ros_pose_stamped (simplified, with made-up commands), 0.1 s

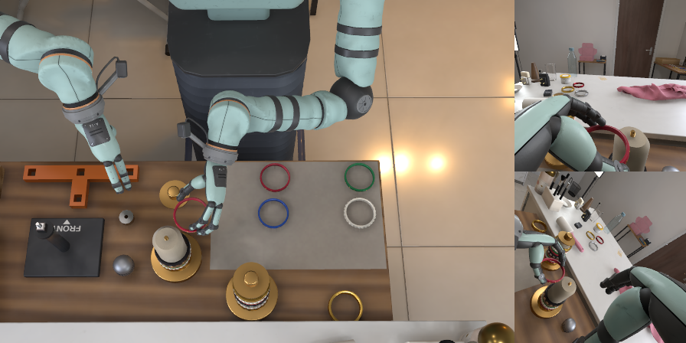R 445 -207 313, 0 0 -100, 94 34 0, 81, tips 13 -10 103, 18 89 104, 3 90 105. L 499 -93 188, 37 -65 -67, -90 -43 -8, 58, tips 13 -3 105, 18 -68 105, 3 -79 105. Base. Camera 848 33 1283, -37 0 -93, 1 100 0
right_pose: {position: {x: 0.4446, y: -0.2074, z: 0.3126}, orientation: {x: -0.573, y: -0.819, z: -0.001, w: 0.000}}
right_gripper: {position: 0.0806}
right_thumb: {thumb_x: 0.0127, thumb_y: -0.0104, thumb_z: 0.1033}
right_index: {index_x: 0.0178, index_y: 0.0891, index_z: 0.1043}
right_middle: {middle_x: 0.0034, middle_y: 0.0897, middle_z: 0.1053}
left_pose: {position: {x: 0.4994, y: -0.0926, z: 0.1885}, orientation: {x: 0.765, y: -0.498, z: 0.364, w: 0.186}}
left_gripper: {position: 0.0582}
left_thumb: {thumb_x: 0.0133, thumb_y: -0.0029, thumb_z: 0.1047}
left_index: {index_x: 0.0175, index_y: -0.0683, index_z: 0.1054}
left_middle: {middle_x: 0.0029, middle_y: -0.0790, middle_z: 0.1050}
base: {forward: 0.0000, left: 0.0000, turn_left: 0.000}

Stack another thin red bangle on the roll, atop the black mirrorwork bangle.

right_pose: {position: {x: 0.4449, y: -0.2076, z: 0.3122}, orientation: {x: -0.573, y: -0.820, z: 0.000, w: 0.000}}
right_thumb: {thumb_x: 0.0126, thumb_y: -0.0103, thumb_z: 0.1033}
right_index: {index_x: 0.0178, index_y: 0.0890, index_z: 0.1043}
right_middle: {middle_x: 0.0034, middle_y: 0.0896, middle_z: 0.1053}
left_pose: {position: {x: 0.5277, y: -0.1253, z: 0.1886}, orientation: {x: 0.764, y: -0.498, z: 0.366, w: 0.186}}
left_gripper: {position: 0.0439}
left_thumb: {thumb_x: 0.0123, thumb_y: -0.0073, thumb_z: 0.1047}
left_index: {index_x: 0.0175, index_y: -0.0704, index_z: 0.1053}
left_middle: {middle_x: 0.0033, middle_y: -0.0713, middle_z: 0.1045}
